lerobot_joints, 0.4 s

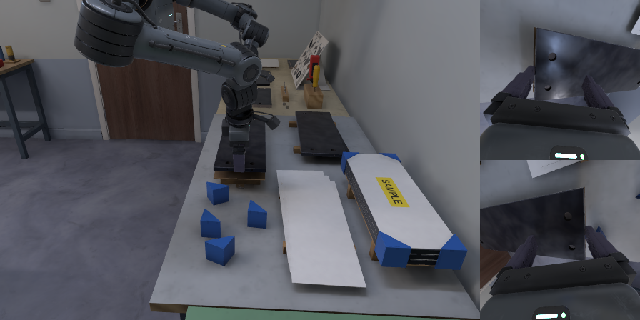R joints 56 76 -80 119 -61 -3 -52, 342 -303 112, 0 33 -95, 0 -95 -33, 94. L joints 65 31 -89 115 -68 -22 -14, 343 15 110, 0 -33 -95, 0 -95 33, 94. Torso joints 463. Base. Camera 389 -1183 554, -5 88 -46, 100 6 0
{"right_j1.pos": 56.1, "right_j2.pos": 76.4, "right_j3.pos": -79.8, "right_j4.pos": 119.4, "right_j5.pos": -61.5, "right_j6.pos": -2.7, "right_j7.pos": -52.3, "right_grip.pos": 100, "left_j1.pos": 64.7, "left_j2.pos": 30.7, "left_j3.pos": -89.1, "left_j4.pos": 115.4, "left_j5.pos": -67.9, "left_j6.pos": -21.5, "left_j7.pos": -13.7, "left_grip.pos": 100, "t1.pos": 463.1, "forward.pos": 0.0, "left.pos": 0.0, "turn_left.pos": 0.0}

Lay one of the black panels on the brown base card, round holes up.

{"right_j1.pos": 54.7, "right_j2.pos": 75.6, "right_j3.pos": -80.3, "right_j4.pos": 118.4, "right_j5.pos": -58.3, "right_j6.pos": -1.2, "right_j7.pos": -53.8, "right_grip.pos": 100, "left_j1.pos": 63.4, "left_j2.pos": 31.1, "left_j3.pos": -89.8, "left_j4.pos": 114.8, "left_j5.pos": -63.1, "left_j6.pos": -21.8, "left_j7.pos": -16.5, "left_grip.pos": 100, "t1.pos": 463.2, "forward.pos": 0.1, "left.pos": 0.0, "turn_left.pos": 0.0}
